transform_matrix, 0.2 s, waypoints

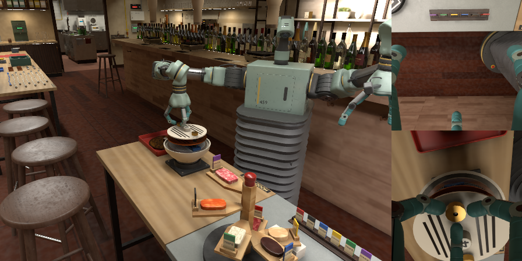R 346 -350 960, 0 0 -100, -34 94 0, 31, tips 0 -25 132, 19 12 131, -20 11 131. L 527 363 1141, 0 0 -100, 0 -100 0, 142, tips 0 82 147, 71 -41 147, -71 -41 147. Base. Camera 1375 260 1411, -82 -43 -37, -46 89 0
right matrix: -0.940 -0.341 -0.004 0.346 -0.341 0.940 0.003 -0.350 0.003 0.004 -1.000 0.960; gripper: 0.031; thumb: 0.000 -0.025 0.132; index: 0.019 0.012 0.131; middle: -0.020 0.011 0.131
left matrix: 1.000 0.001 -0.001 0.527 0.001 -1.000 -0.001 0.363 -0.001 0.001 -1.000 1.141; gripper: 0.142; thumb: 0.000 0.082 0.147; index: 0.071 -0.041 0.147; middle: -0.071 -0.041 0.147
base: 0.000 0.000 0.000

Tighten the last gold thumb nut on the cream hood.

right matrix: -0.530 -0.848 0.000 0.345 -0.848 0.530 0.006 -0.351 -0.005 0.003 -1.000 0.960; gripper: 0.033; index: 0.021 0.012 0.132; middle: -0.022 0.012 0.132
